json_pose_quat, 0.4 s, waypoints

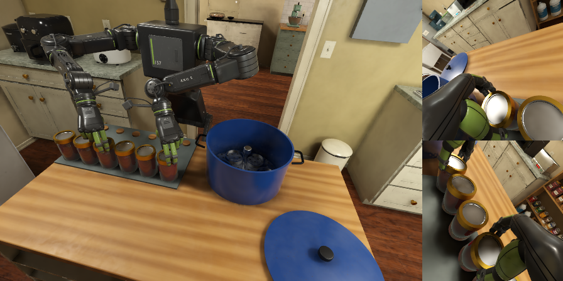R 536 -50 115, -1 0 -100, 72 70 0, 70, tips 15 4 125, 24 88 125, 6 89 125, -10 43 56, -22 42 51. L 513 197 115, 0 1 -100, -71 -70 -1, 70, tips 14 -4 124, 24 -89 126, 6 -88 125, -11 -43 56, -22 -42 51. Base. Camera 995 482 596, -77 -21 -60, -30 95 5
{"right": {"position": [0.536, -0.050, 0.115], "rotation": [0.004, -0.389, -0.921, 0.000], "gripper": 0.070, "thumb": [0.015, 0.004, 0.125], "index": [0.024, 0.088, 0.125], "middle": [0.006, 0.089, 0.125], "ring": [-0.010, 0.043, 0.056], "little": [-0.022, 0.042, 0.051]}, "left": {"position": [0.513, 0.197, 0.115], "rotation": [0.007, -0.922, 0.388, 0.002], "gripper": 0.070, "thumb": [0.014, -0.004, 0.124], "index": [0.024, -0.089, 0.126], "middle": [0.006, -0.088, 0.125], "ring": [-0.011, -0.043, 0.056], "little": [-0.022, -0.042, 0.051]}, "base": [0.000, 0.000, 0.000]}

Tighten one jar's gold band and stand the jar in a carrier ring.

{"right": {"position": [0.527, -0.054, 0.148], "rotation": [0.014, -0.400, -0.916, -0.004], "gripper": 0.092, "thumb": [0.015, -0.007, 0.125], "index": [0.024, 0.100, 0.126], "middle": [0.006, 0.101, 0.126], "ring": [-0.010, 0.040, 0.062], "little": [-0.021, 0.040, 0.058]}, "left": {"position": [0.513, 0.197, 0.139], "gripper": 0.084, "thumb": [0.015, 0.003, 0.124], "index": [0.024, -0.096, 0.125], "middle": [0.006, -0.096, 0.125], "ring": [-0.010, -0.040, 0.062], "little": [-0.021, -0.039, 0.055]}}
